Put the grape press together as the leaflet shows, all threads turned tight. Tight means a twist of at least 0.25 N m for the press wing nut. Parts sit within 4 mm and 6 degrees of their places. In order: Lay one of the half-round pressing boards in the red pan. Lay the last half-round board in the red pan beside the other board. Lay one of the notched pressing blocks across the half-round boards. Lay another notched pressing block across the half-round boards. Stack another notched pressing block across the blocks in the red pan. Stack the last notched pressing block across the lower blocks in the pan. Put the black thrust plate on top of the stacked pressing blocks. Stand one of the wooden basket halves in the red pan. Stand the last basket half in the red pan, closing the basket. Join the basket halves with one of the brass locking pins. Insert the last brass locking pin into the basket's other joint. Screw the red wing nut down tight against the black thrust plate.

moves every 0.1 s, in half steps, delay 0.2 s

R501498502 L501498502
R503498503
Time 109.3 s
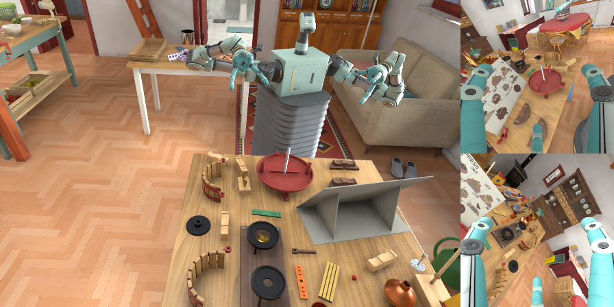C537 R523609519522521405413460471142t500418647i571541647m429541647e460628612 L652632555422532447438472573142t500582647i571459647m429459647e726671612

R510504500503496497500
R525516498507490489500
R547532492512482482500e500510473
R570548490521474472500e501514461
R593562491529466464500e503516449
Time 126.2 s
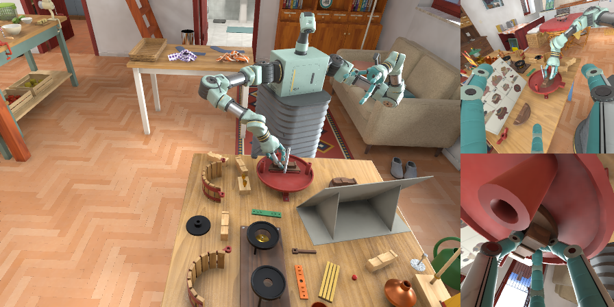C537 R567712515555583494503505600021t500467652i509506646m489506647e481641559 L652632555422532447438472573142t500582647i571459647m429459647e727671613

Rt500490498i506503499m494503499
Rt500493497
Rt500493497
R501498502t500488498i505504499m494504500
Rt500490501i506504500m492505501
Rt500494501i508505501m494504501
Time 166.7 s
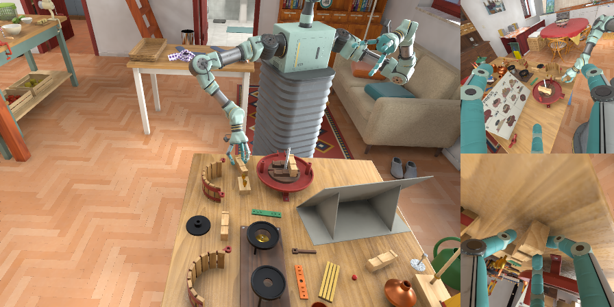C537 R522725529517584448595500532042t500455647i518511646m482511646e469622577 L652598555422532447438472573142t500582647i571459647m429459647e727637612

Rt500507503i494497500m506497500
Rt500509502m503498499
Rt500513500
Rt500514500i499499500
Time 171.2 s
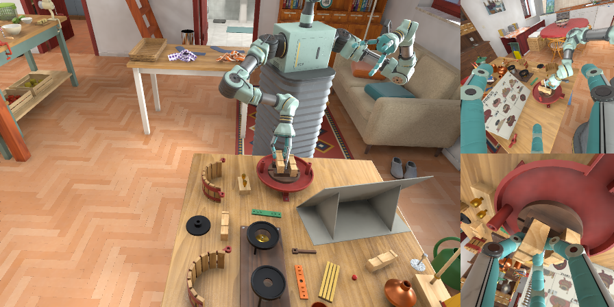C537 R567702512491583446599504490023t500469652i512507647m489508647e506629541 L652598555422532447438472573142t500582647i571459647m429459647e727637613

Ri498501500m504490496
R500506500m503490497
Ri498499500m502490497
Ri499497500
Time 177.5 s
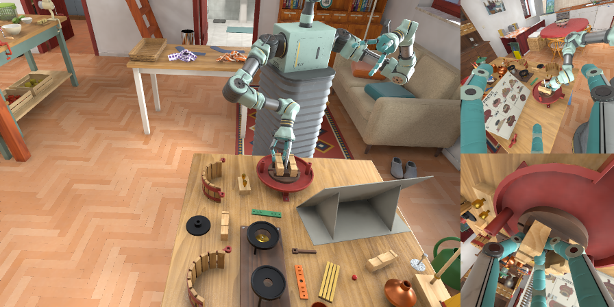C537 R566706512486580441599509490022t500470652i513509648m493509646e510633540 L652598555422532447438472573142t500582647i571459647m429459647e727637613

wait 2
R503500503
R506500501
Re512496493
Ri501493499
hold
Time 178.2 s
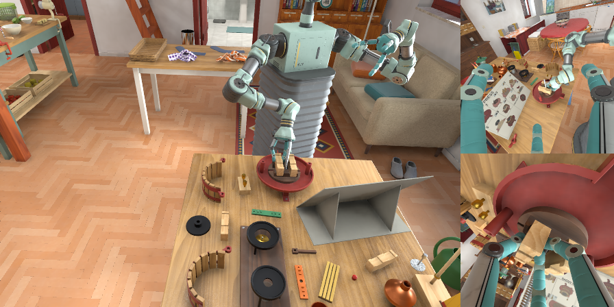C537 R567706512486580441599509490022t500470652i513509648m492509646e510633540 L652598555422532447438472573142t500582647i571459647m429459647e727637613

hold
hold
hold
R500498502
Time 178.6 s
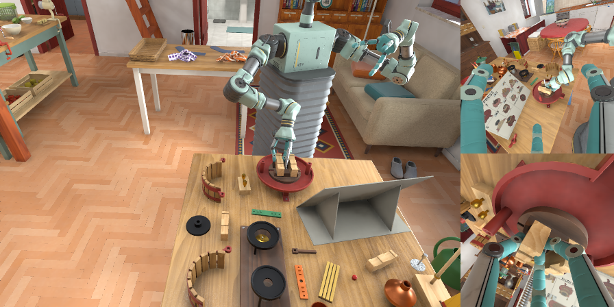C537 R567706512486580441599509490022t500470652i513509648m492509646e511632539 L652598555422532447438472573142t500582647i571459647m429459647e727637612

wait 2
Rt500498499i506504500m494503500
Rt500493497i506503499
hold
Rt500493497i508503500m494503499
Rt500488500i511504503m494503499
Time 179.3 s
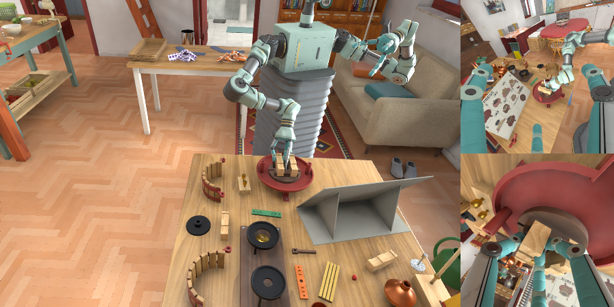C537 R567706512486580441599509490026t500468651i514510646m491510646e511632539 L652598555422532447438472573142t500582647i571459647m429459647e727637612

Rt500491501i511504504
Rt500495502i508502504m491503501
Ri506501503m488503503
Ri505501503m485503505
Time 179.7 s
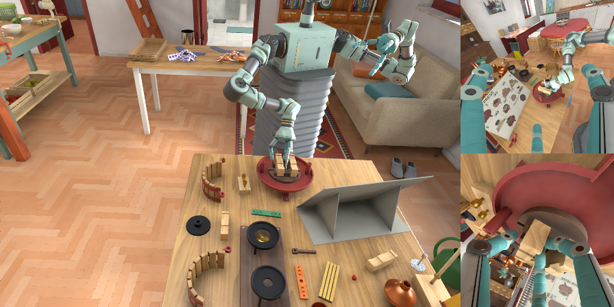C537 R567706512487580441599509490038t500456649i517511646m489512643e511632539 L652598555422532447438472573142t500582647i571459647m429459647e727637612

Ri505501503m484502504
Rm484502504
Ri507502503m484502504
Ri510503504m484503504
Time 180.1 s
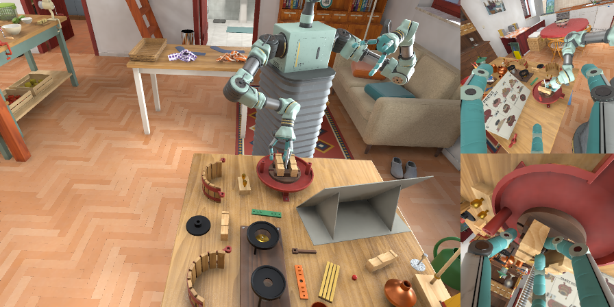C537 R567706512487580441599509490040t500455651i515510647m485514645e511632539 L652598555422532447438472573142t500582647i571459647m429459647e727637612

Ri512504504
R497494495i515505504m484503503
R500476498m484503503
R503454503m485503503
R503430505i513505503m485503503
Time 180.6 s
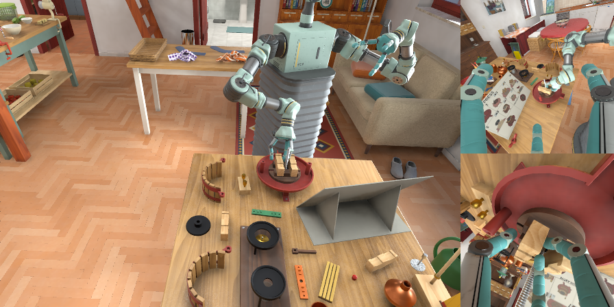C537 R567706513487580441599509491042t500455651i515510647m482515646e511632539 L652598556422532447438472573142t500582647i571459647m429459647e727637612

R503412503i501502500m487503502
R508408502i492498498m489504502
R512412501i490497497m493505501
R522418501i492497498m496505501
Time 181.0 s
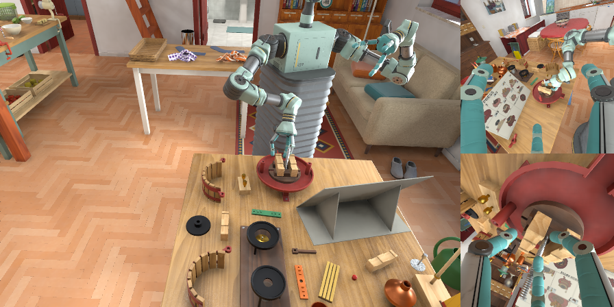C537 R568698514487580441599509490054t500455651i529515651m477516647e510628538 L652598555422532447438472573142t500582647i571459647m429459647e727637612

R531422501m500506500
R542428506m506502499
R551436510t500505498i500499499m505496498
R550460514t500508497m502493499
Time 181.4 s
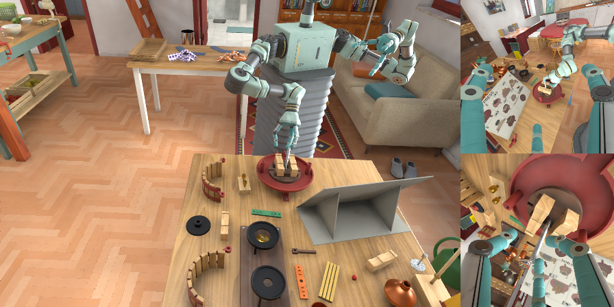C537 R571685513487580441599509490051t500455651i519512648m473520648e512620536 L652598555422532447438472573142t500582647i571459647m429459647e727637612

R542484514t500508497i501500499
R526500512t500505498m499496500
Rt500503499
Rt500502499
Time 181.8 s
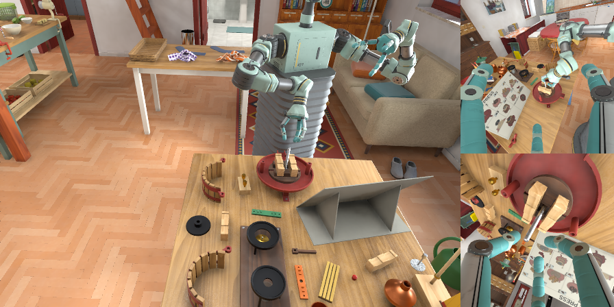C537 R578678515487580441599509490042t500462648i518511647m477515647e520614533 L652598555422532447438472573142t500582647i571459647m429459647e727637612

R500498502i501500500
hold
hold
hold
B500502497
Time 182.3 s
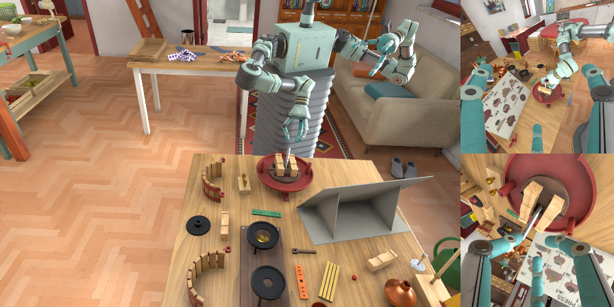C537 R580679515486580441599509490040t500466646i520511647m477514646e522614532 L652598555422532447438472573142t500582647i571459647m429459647e727637612

B499505493
B497510487
B496514481
B496519475
B495523469
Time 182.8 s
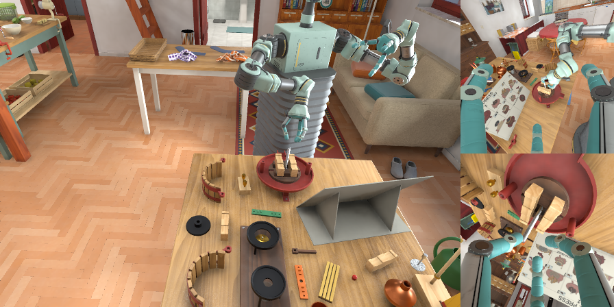C537 R579679516486580441599509488040t500466646i520511647m477514646e522614534 L651598555421532448439472574142t500582647i571459647m429459647e727637611

B494527464
B493530459
B493534454
B493538449
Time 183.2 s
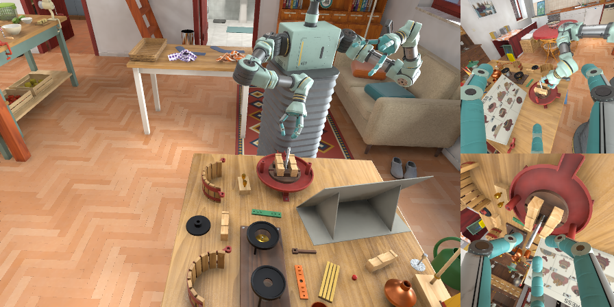C537 R576679524481580443598509480040t500466646i520511647m477514646e520614546 L651598556417532455446472579142t500582647i571459647m429459647e732637605

B492542444
B491545439
B490548435
B491551431
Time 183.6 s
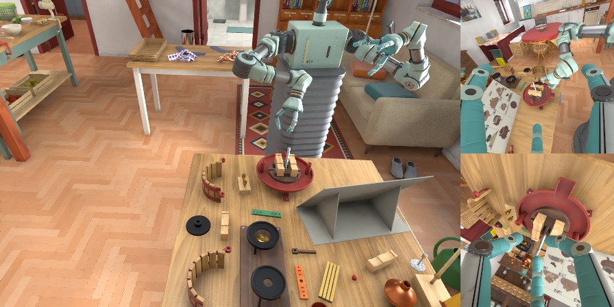C537 R571679535473580446594509466040t500466646i520511647m477514646e520614565 L651598557411532467458472586142t500582647i571459647m429459647e738637594

B490554428
B490556424
B489559421
B489561418
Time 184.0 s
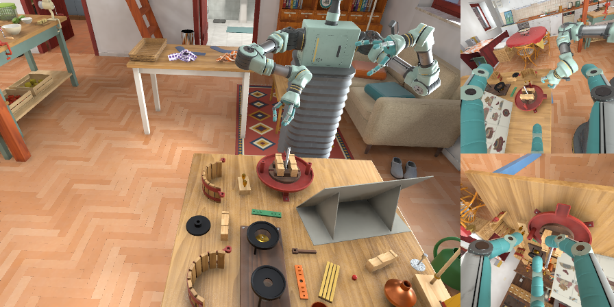C537 R569679553463580452586509449040t500466646i520511647m477514646e524614592 L651598559407532484475472593142t500582647i571459647m429459647e743637579

B489563416
B489564413
B489566411
B489567410
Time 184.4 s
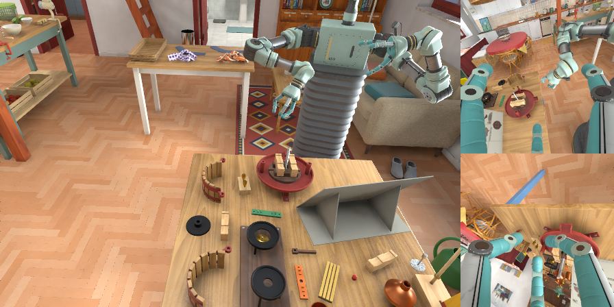C537 R570679573453580462572509431040t500466646i520511647m477514646e535615622 L651598560406532506497472596142t500582647i571459647m429459647e745637559

B489568409
B489569408
B488569408
B488569408
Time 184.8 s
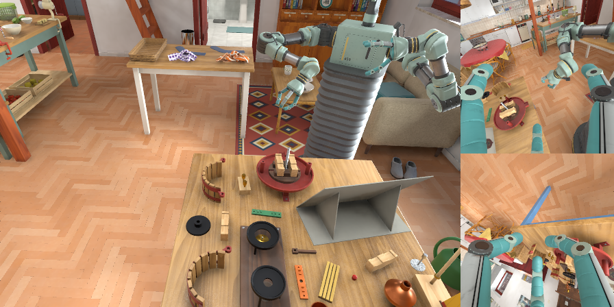C537 R576679595445580475552509415040t500466646i520511647m477514646e555615651 L651598562410532530521472594142t500582647i571459647m429459647e742637537

B489568408
B489568408
B489567409
B488566411
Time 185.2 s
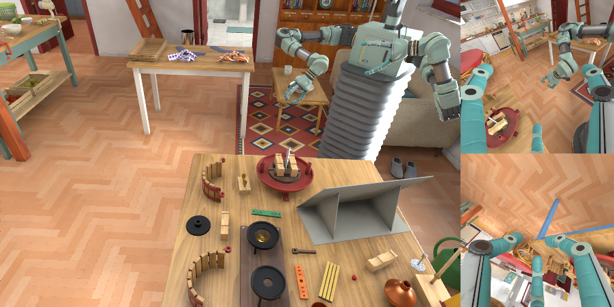C537 R589679615440580490528509404040t500466646i520511647m477514646e582615674 L653598563421532552545472585142t500582647i571459647m429459647e734637516

B489565413
B489564415
B490562417
B489559420
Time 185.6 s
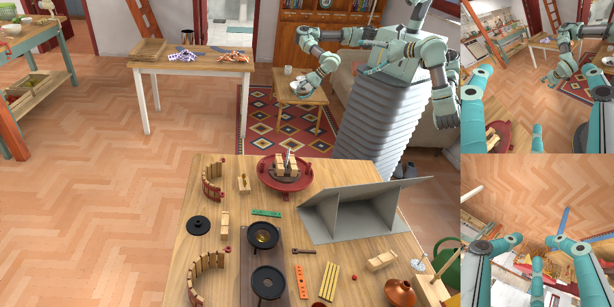C537 R605679631440580505503509400040t500466646i520511647m477514646e614615690 L654598565437532570564472571142t500582647i571459647m429459647e721637498

B490557423
B490555427
B491552430
B490549434
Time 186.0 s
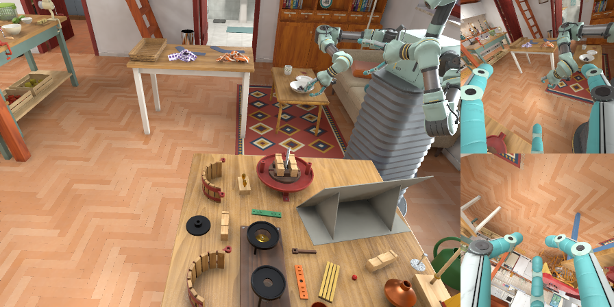C537 R623679641443580519481509402040t500466646i520511647m477514646e645615697 L655598565454532583579472555142t500582647i571459647m429459647e705637486

B491545438
B491542443
B492539448
B493536453
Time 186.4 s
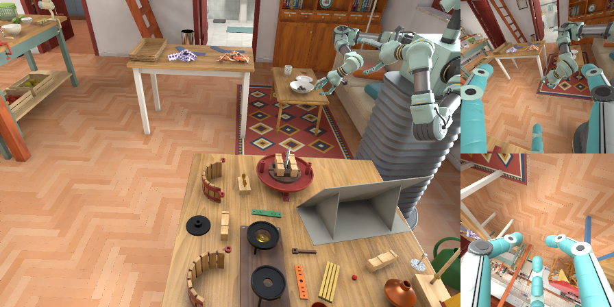C537 R639679646447580530462509408040t500466646i520511647m477514646e671615697 L657598565471532590588472539142t500582647i571459647m429459647e691637478

B494531458
B494527463
B494523468
B495520473
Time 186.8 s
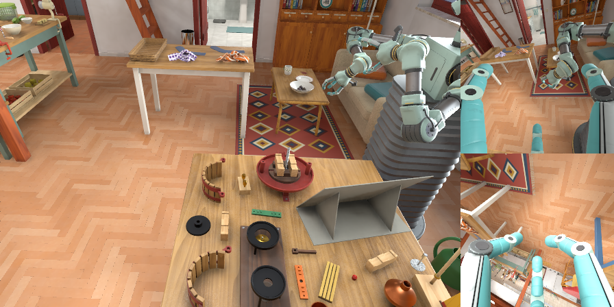C537 R651679647452580537450509414040t500466646i520511647m477514646e690615693 L658598565483532593592472526142t500582647i571459647m429459647e679637474

B497515479
B498511485
B499507491
hold
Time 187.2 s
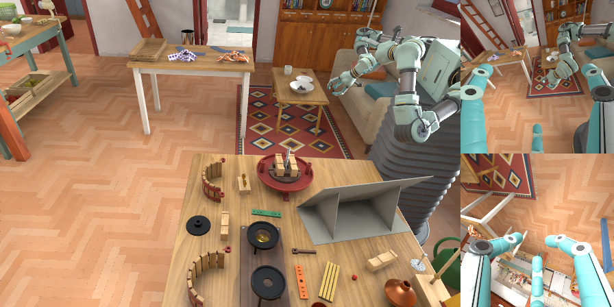C537 R658679648455580540443509418040t500466646i520511647m477514646e700615690 L658598565491532594594472519142t500582647i571459647m429459647e672637473

hold
hold
hold
hold
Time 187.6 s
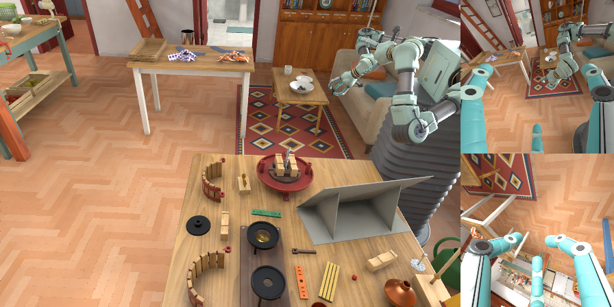C537 R659679648456580541442509419040t500466646i520511647m477514646e702615690 L658598565492532594594472517142t500582647i571459647m429459647e671637472

hold
hold
hold
L504498501500500498500
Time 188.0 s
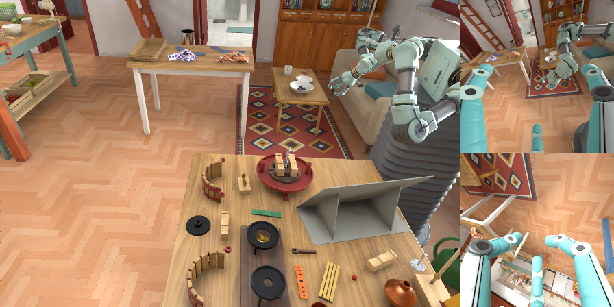C537 R659679648456580541442509419040t500466646i520511647m477514646e702614690 L658598566492532594594472517142t500582647i571459647m429459647e671637472

L508500502501500494500e504502493
L510502500505500489500e509502486
L515502499506502483500e514502476
L517504498510502476500e519502470
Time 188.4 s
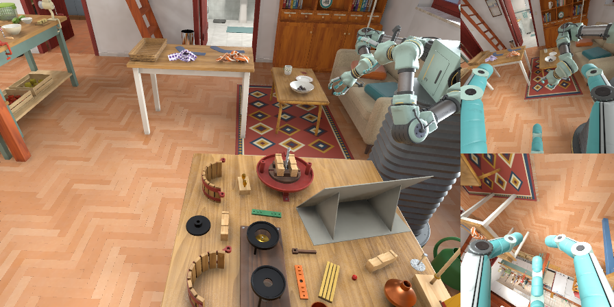C537 R659679648456580541442509419040t500466646i520511647m477514646e702614690 L658598566493532595594470517142t500582647i571459647m429459647e671637472

L519504496512502468500e523502464
L521504497515500460500e528502457
L522502495517500453500e534500450
L520500492521498445500e539498447
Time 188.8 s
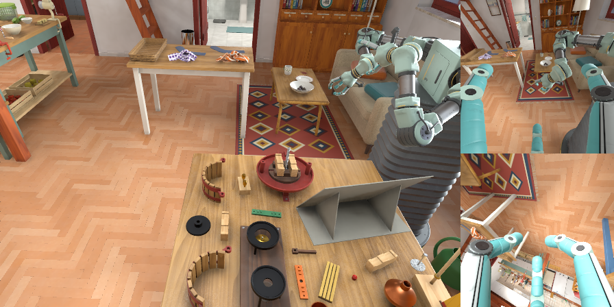C537 R659679648456580541442509419040t500466646i520511647m477514646e702614690 L661599566497528596589458515142t500582647i571459647m429459647e674637468

L517498490523496436500e544494442
L511496486525494428500e549492438
L503494480529490420500e553488438
L491492475531486413500e558486435
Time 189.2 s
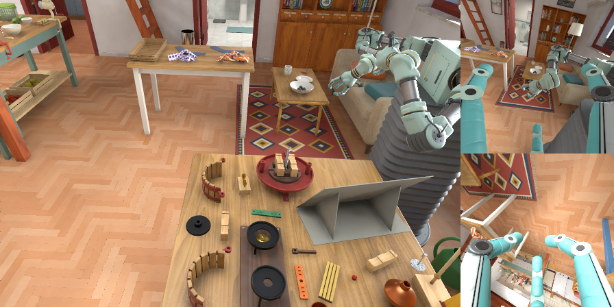C537 R659679648456580541442509419040t500466646i520511647m477514646e702614690 L664599565503517599573432510142t500582647i571459647m429459647e679636460

L477492468534482405500e562484436
L460496460536476397500e566478435
L444502450539470394500e570474438
L426512438540462390500e574470439
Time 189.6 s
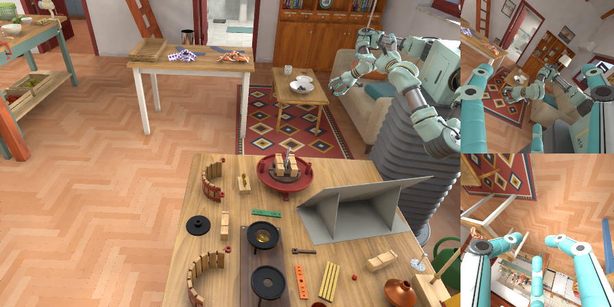C537 R659679648456580541442509419040t500466646i520511647m477514646e702615690 L662597561499499600534406500142t500582647i571459647m429459647e688634450

L412526426542456389500e575468441
L401542411542450389500
L397558396544444391500
L397574380543438395500
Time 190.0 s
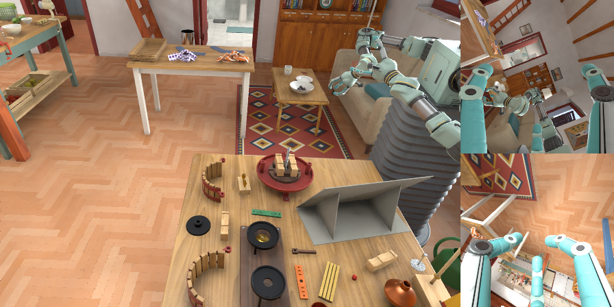C537 R659679648456580541442509419040t500466646i520511647m477514646e702614690 L650599551475485596479404479142t500582647i571459647m429459647e700629440

L404590365540432400500
L415604351538428406500
L431614338534426414500
L451620333533424421500
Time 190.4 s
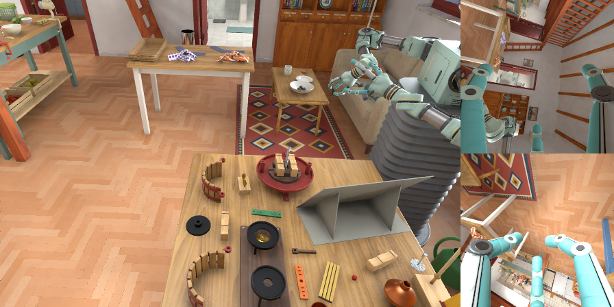C537 R659679648456580541442509419040t500466646i520511647m477514646e702615690 L633611532439489578445435447142t500582647i571459647m429459647e712623432

L469618331529424429500
L489612335523426438500
L506604343519430445500
L517592354515436454500
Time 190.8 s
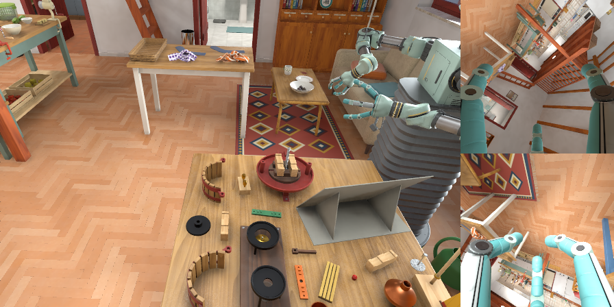C537 R659679648456580541442509419040t500466646i520511647m477514646e702615690 L624630506413509548452471417142t500582647i571459647m429459647e723615428

L526580371511442461500
L530566388507450469500e530476493
L531552409506460475500
L528536431505468481500
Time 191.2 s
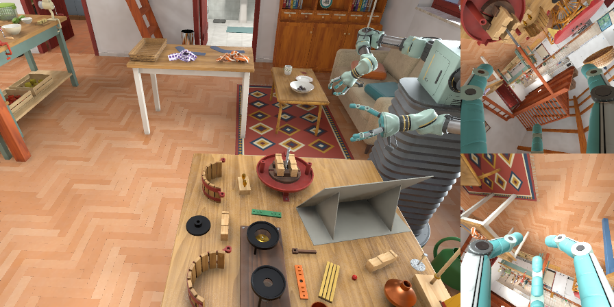C537 R659679648456580541442509419040t500466646i520511647m477514646e702615690 L626645483406529518477488403142t500582647i571459647m429459647e730607426

L521524452503478486500
L514512475
hold
hold
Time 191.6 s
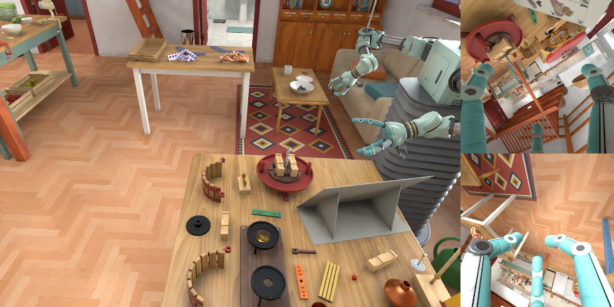C537 R659679648456580541442509419040t500466646i520511647m477514646e702615690 L630651471408538504493492401142t500582647i571459647m429459647e734604426

L504498501
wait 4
L503494503
L505494503
hold
hold
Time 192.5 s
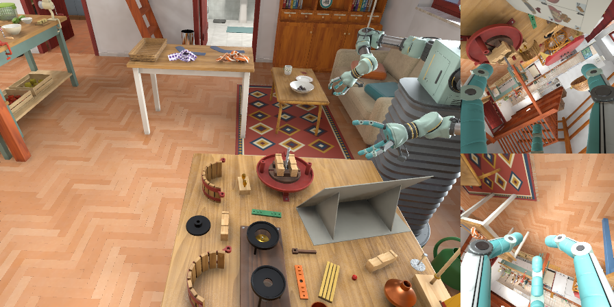C537 R659679648456580541442509419040t500466646i520511647m477514646e702615690 L630652470408539502494492400142t500582647i571459647m429459647e734604426

hold
hold
L510478484501496496500t500492500i493504500m507504500
L517462461504492491500t500488500i489506500m511506500
L529446427506486481500t500489500i490506500m510506500
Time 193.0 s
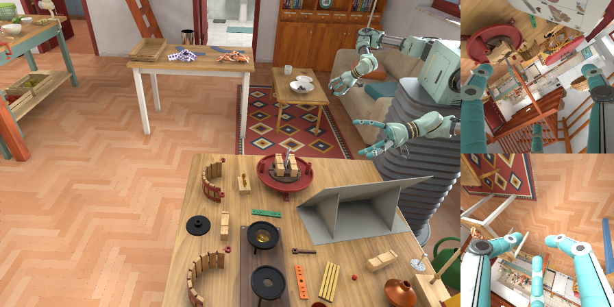C537 R659679648456580541442509419040t500466646i520511647m477514646e702615690 L631652471408539502494492400142t500582647i571459647m429459647e735604426

L540442400511480472500t500491500i491505500m509505500
L549448378512476466500t500494500i490506500m510506500
L552458366512474464500t500495500i490506500m510506500
L552478362512472464500t500495500i491505500m509505500
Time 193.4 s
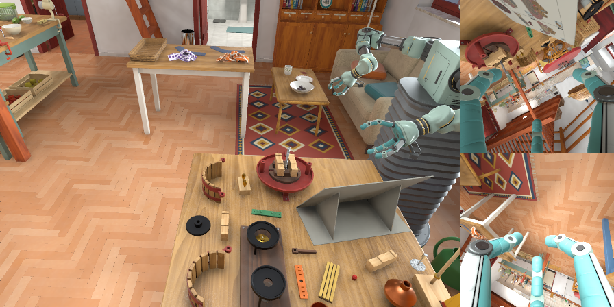C537 R659679648456580541442509419040t500466646i520511647m477514646e702615690 L635645459413549497501496400118t500567647i558467647m442467647e742594426

L551496360512470466500t500493500i490506500m510506500e503368556
L549518361512470466500t500492500i490506500m510506500e475386556
L548538365510470467500t500492500i490506500m510506500e445406553
L545560375507472471500t500492500i490506500m510506500e425436542
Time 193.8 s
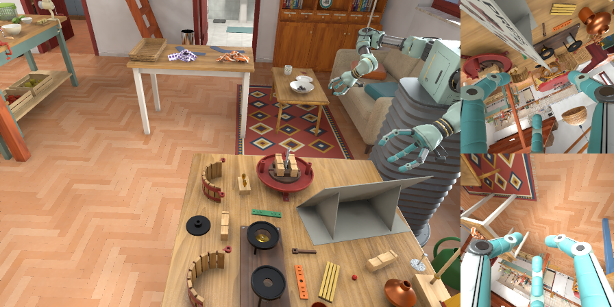C537 R659679648456580541442509419040t500466646i520511647m477514646e702615690 L643643438425565489516502401095t500560647i546474647m454474647e749573433

L541578386506472475500t500492500i490506500m510506500e414468527
L538596400503476478500t500492500i489506500m511506500e419510504
L533608411503478480500t500489500i490505500m510505500e432544484
L530622423502482482500t500488500i495503500m505503500e453578464
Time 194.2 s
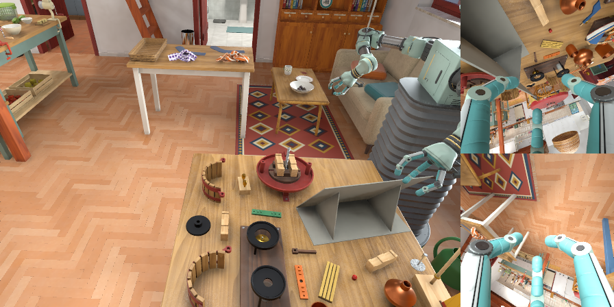C537 R659679648456580541442509419040t500466646i520511647m477514646e702615690 L650653418438576482531503405070t500550647i534480647m466480647e740561440

L527634435503484486500t500488500i497502500m503502500e470604452
L522640448503488488500t500494499i498501499m502501499e486624445
L520644457500490492500t500494498i491505497m509505497e494636447
L515644469t500496500i499500500m501500500e501642453
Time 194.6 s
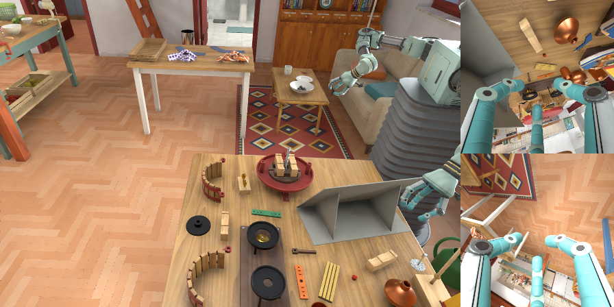C537 R659679648456580541442509419040t500466646i520511647m477514646e702615690 L655672406447582478540501408050t500536647i527484647m473484647e731570436

L512642476499496498500t500495499i495503498m505503498e498642463
L508634485t500488497i488507495m512507495e498634473
L506622493t500499500i501500500m499500500
L502598499i507496502m494496502
